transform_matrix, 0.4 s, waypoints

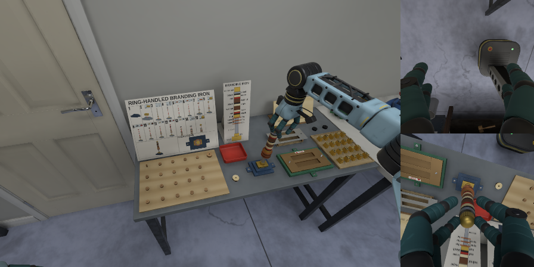R 550 -412 1049, 0 -1 -100, -28 96 -1, 26, tips 19 -21 131, 19 21 131, -19 18 133, -19 -19 133. L 251 370 1009, 0 0 -100, 0 -100 0, 112, tips 19 66 131, 19 -66 131, -19 -66 131, -19 66 131. Base. Head -12 45. Camera 132 -17 1523, 69 -15 -71, -21 -98 0
right matrix: -0.959 -0.282 0.004 0.550 -0.282 0.959 -0.006 -0.412 -0.002 -0.007 -1.000 1.049; gripper: 0.026; thumb: 0.019 -0.021 0.131; index: 0.019 0.021 0.131; middle: -0.019 0.018 0.133; ring: -0.019 -0.019 0.133
left matrix: 1.000 0.000 -0.002 0.251 0.000 -1.000 -0.001 0.370 -0.002 0.001 -1.000 1.009; gripper: 0.112; thumb: 0.019 0.066 0.131; index: 0.019 -0.066 0.131; middle: -0.019 -0.066 0.131; ring: -0.019 0.066 0.131
base: 0.000 0.000 0.000
head: -0.208 0.784

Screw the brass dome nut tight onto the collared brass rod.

right matrix: -0.751 0.660 -0.007 0.554 0.660 0.751 -0.003 -0.395 0.004 -0.007 -1.000 1.048; middle: -0.019 0.009 0.130; ring: -0.019 -0.009 0.130
left matrix: 1.000 0.000 -0.001 0.251 0.000 -1.000 -0.001 0.370 -0.001 0.001 -1.000 1.009
